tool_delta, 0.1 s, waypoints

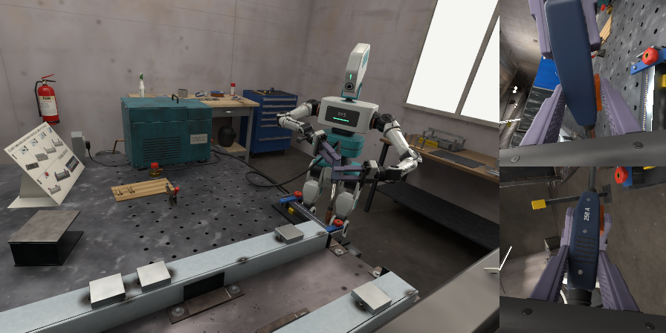R 448 452 1211, 46 34 -82, 9 90 42, 39. L 434 484 1152, -99 11 4, 12 91 40, 48. Base. Camera 719, 4 39 92, 100 -10 0

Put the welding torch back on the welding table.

R499497499501500501483 L501500500500500500519 B500500500
